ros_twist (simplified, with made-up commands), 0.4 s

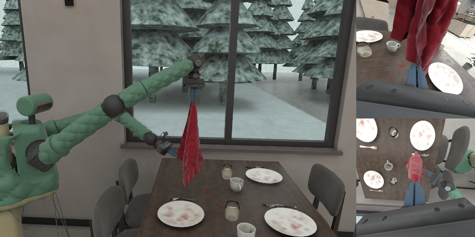R 854 -596 597, 0 0 -100, -96 29 1, 2. L 808 -500 233, 46 -80 -37, -87 -50 0, 2. Camera -31 -1874 843, 51 83 -23, 85 -52 1

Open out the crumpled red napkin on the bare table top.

right_twist: {linear: {x: 0.008, y: -0.009, z: -0.003}, angular: {x: -0.04, y: -0.02, z: 0.09}}
right_gripper: {position: 0.003}
left_twist: {linear: {x: -0.012, y: 0.002, z: 0.016}, angular: {x: 0.03, y: 0.04, z: 0.02}}
left_gripper: {position: 0.000}
